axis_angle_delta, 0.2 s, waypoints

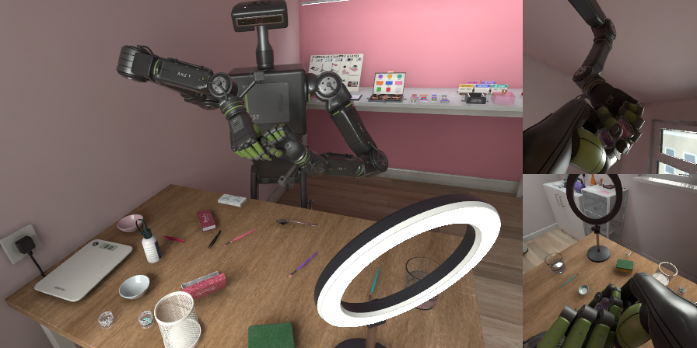R 447 30 290, -16 51 -85, 98 1 -18, 1, tips 8 30 122, 18 47 122, 6 46 60, -11 43 55, -22 42 51. L 463 28 337, 91 -24 34, 41 64 -65, 0, tips 18 -33 122, 18 -46 122, 6 -45 61, -10 -43 56, -22 -42 51. Base. Camera 1202 111 621, -89 -12 -45, -10 99 -8

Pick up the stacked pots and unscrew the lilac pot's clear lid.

right position: 0.1 0.1 0.1; rotation: -0.04 -0.69 -0.72 4.1; gripper: 0.0; thumb: 1.3 4.1 -1.9; index: 0.7 -3.2 -2.2; middle: 0.0 -0.1 0.3; ring: 0.1 0.0 0.0; little: 0.0 0.0 0.0
left position: 0.2 0.0 -0.2; rotation: -0.07 0.61 0.79 4.4; thumb: 0.2 -3.6 -1.8; index: 0.7 3.2 -2.2; middle: 0.0 0.0 0.2; ring: 0.0 0.0 0.0; little: 0.1 0.1 0.1
base: 0.0 0.0 0.0
